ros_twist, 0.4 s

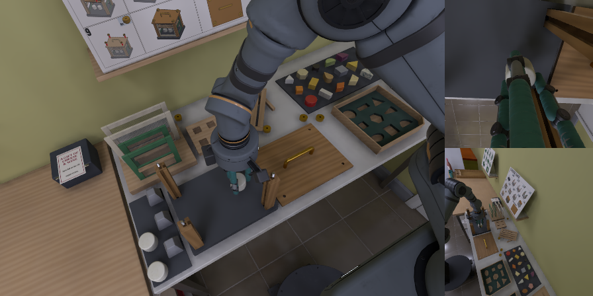R 453 147 81, -1 0 -100, 77 -64 0, 42. Base. Camera 192 273 670, 53 -19 -82, -46 -89 -9

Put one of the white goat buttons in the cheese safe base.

twist: {linear: {x: -0.002, y: 0.001, z: -0.026}, angular: {x: 0.00, y: 0.00, z: 0.00}}
gripper: {position: 0.039}
cmd_vel: {linear: {x: 0.000, y: 0.000}, angular: {z: 0.000}}
